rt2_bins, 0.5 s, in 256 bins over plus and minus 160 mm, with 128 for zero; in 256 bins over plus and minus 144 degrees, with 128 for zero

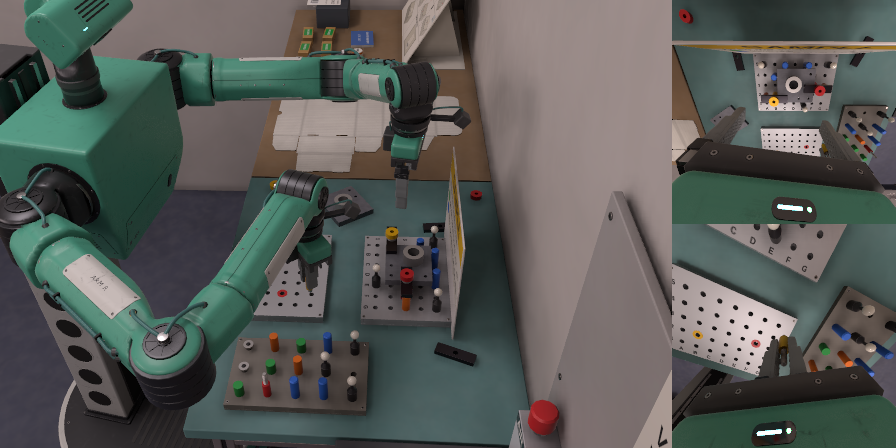R 496 -94 965, 0 0 -100, 70 -71 1, 13. L 651 68 1098, 0 0 -100, 0 -100 0, 110. Camera 790 -939 1886, -20 72 -66, 97 24 -3

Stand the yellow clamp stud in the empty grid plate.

0 59 207 124 128 128 155 255 128 128 128 128 128 128 0
